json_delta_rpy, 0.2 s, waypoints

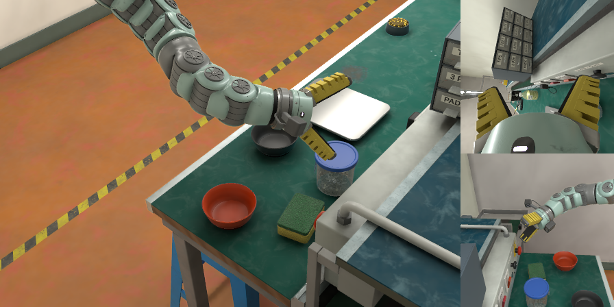R 485 381 1005, 15 95 -29, 42 -32 -85, 87. Camera 1172 78 1586, -74 12 -66, 21 98 -7

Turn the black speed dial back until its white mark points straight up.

{"arm": {"position": {"x": -4.2, "y": 2.8, "z": -3.0}, "rotation": {"roll": 6.7, "pitch": 8.2, "yaw": -5.0}}}
